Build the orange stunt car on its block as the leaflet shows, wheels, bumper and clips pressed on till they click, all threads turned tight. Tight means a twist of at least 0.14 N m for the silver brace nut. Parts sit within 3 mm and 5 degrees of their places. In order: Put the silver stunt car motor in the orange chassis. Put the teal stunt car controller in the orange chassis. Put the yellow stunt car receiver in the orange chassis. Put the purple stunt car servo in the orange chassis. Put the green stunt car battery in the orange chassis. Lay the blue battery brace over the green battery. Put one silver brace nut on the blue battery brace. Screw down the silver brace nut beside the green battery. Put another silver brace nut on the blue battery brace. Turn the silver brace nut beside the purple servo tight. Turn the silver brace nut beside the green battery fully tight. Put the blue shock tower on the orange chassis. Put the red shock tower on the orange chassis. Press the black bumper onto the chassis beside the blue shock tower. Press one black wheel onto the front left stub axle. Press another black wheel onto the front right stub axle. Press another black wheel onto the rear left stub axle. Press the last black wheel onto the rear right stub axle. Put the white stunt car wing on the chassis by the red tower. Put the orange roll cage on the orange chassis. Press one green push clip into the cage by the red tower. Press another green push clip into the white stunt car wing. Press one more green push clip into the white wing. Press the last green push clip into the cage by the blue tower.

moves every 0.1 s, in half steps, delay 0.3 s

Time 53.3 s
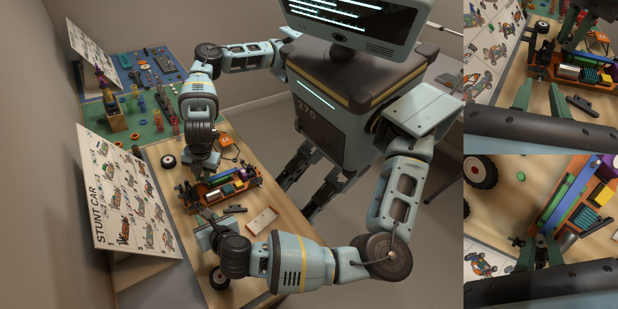C547 R479666376500600500593500464020e480600452 L482671346460553575588500547030e580632303

R500502500501616502500
R500502500500616500500
R500502500500616500500e502488499
R500502500501616502500
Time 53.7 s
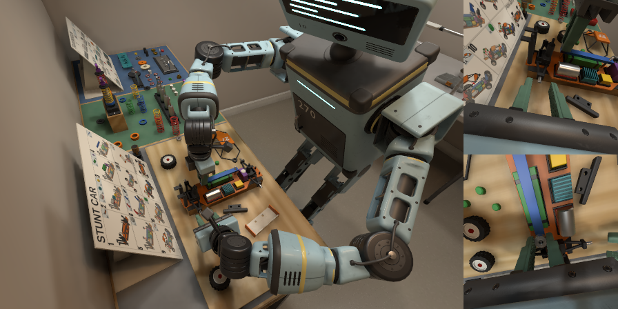C547 R479666376501600500537500407020e480599452 L482671346460553575588500547030e580632303

R500502500503616501500
R500502500502616499500
R500502500500616500500
R500502500500614500500e502486496
